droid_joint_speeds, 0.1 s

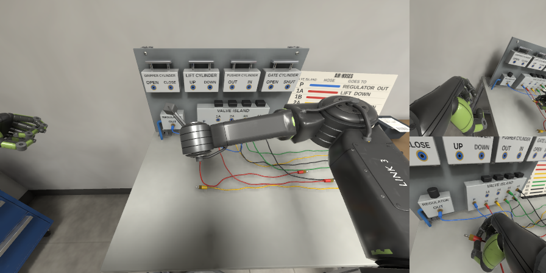R joints 99 14 -96 112 -127 91 -30, 483 45 975, 30 44 -84, 77 -63 -6, 0, tips 17 35 106, 19 56 108, 7 45 63, -10 43 56, -22 41 51. L joints 87 102 -73 98 -46 57 -163, 409 431 1088, 14 -78 -61, -98 -17 -1, 15, tips 17 -25 106, 17 -68 108, 7 -43 74, -10 -40 66, -21 -39 60. Torso joints 363. Base. Camera 106 2 1341, 76 -1 -65, -2 -100 0

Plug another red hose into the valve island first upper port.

[0.08, 0.30, 0.11, -0.27, 0.26, 0.33, 0.27, 1.00, 0.000, 0.000, 0.000, 0.000, 0.000, 0.000, 0.000, 0.000, 0.000, 0.000, 0.000, 0.000, 0.000, 0.000, 0.000, 0.00, 0.00, 0.00, 0.00, 0.00, 0.00, 0.00, 0.84, 0.000, 0.000, 0.000, 0.000, 0.000, 0.000, 0.000, 0.000, 0.000, 0.000, 0.000, 0.000, 0.000, 0.000, 0.000, 0.000, 0.000, 0.000, 0.00]
